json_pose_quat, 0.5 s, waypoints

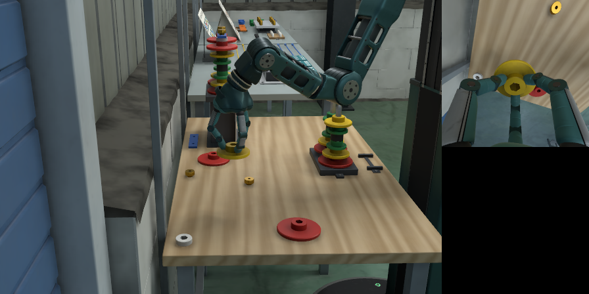R 534 84 199, 0 1 -100, -95 32 0, 33, tips 0 -26 152, 21 12 152, -21 12 152. Base. Camera 808 1299 650, -18 -92 -35, -98 20 -1
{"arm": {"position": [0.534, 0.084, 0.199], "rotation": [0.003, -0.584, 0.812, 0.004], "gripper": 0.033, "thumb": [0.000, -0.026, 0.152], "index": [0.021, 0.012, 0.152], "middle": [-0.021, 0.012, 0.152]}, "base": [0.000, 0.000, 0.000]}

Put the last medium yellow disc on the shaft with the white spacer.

{"arm": {"position": [0.480, -0.038, 0.283], "rotation": [-0.002, -0.363, 0.932, 0.006], "gripper": 0.019, "thumb": [0.000, -0.014, 0.147], "index": [0.006, 0.004, 0.144], "middle": [-0.006, 0.004, 0.145]}, "base": [0.000, 0.000, -0.001]}
